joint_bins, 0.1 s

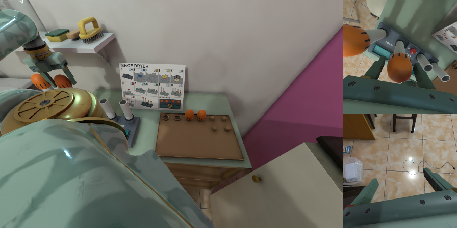R joints -20 1 54 28 117 20 119, -203 -455 516, -41 -42 -81, -84 51 16, 110. L joints 94 132 -81 82 131 -121 57, 34 731 1081, -1 0 -100, 90 -43 -1, 68. Torso joints 360. Base. Head 50 49. Camera 108 60 1394, 43 50 -75, 76 -65 0

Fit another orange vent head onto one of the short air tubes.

128 128 128 128 128 128 128 255 123 128 133 127 133 126 129 158 128 128 128 128 128 128
